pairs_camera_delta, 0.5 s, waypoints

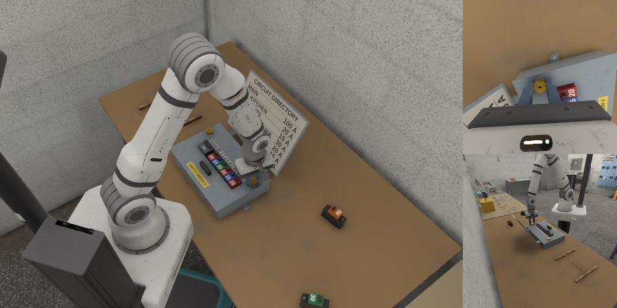R 73 90 1305, 2 62 79, -92 32 -22, 25. Base. Camera 2019, -2 -61 -79

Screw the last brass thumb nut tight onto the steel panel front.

position x=-1 y=-3 z=+3 rotation rx=+0.8 ry=+15.1 rz=+19.9 grip=-10 | base forward=+0 left=+0 turn_left=+0.0
